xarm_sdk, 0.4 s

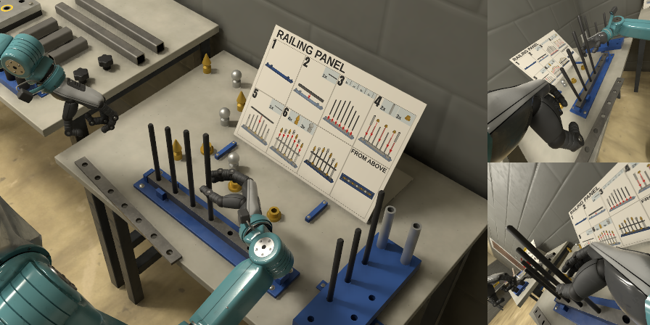R 539 -134 156, -22 97 -11, 97 22 -4, 24, tips 15 27 124, 24 66 125, 7 67 125. L 456 148 171, -15 -21 -97, -82 58 0, 23, tips 17 -20 107, 16 -74 108, 6 -43 74. Base. Camera -44 -760 1117, 51 47 -73, 67 -74 0
right.set_servo_cartesian([538.7, -133.9, 155.7, -160.7, -83.3, 83.6])
right.set_gripper_position(212)
right.move_thumb(15.1, 27.3, 124.4)
right.move_index(23.7, 65.8, 125.1)
right.move_middle(6.8, 66.7, 125.3)
left.set_servo_cartesian([456.4, 147.9, 171.1, -180.0, -14.9, -125.4])
left.set_gripper_position(207)
left.move_thumb(16.6, -20.1, 106.5)
left.move_index(16.4, -73.7, 107.8)
left.move_middle(6.0, -43.3, 74.0)
base.move(0.0, 0.0, 0.0)

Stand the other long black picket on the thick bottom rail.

right.set_servo_cartesian([544.5, -163.2, 156.2, -160.7, -83.4, 83.6])
right.set_gripper_position(224)
right.move_thumb(15.2, 26.3, 124.4)
right.move_index(23.5, 66.3, 125.2)
right.move_middle(6.8, 66.1, 125.3)
left.set_servo_cartesian([456.1, 148.1, 171.3, -180.0, -14.9, -125.4])
left.set_gripper_position(206)
left.move_thumb(16.8, -19.6, 106.5)
left.move_index(16.4, -74.2, 108.6)
left.move_middle(6.0, -43.3, 74.1)
base.move(0.1, -0.1, 0.0)
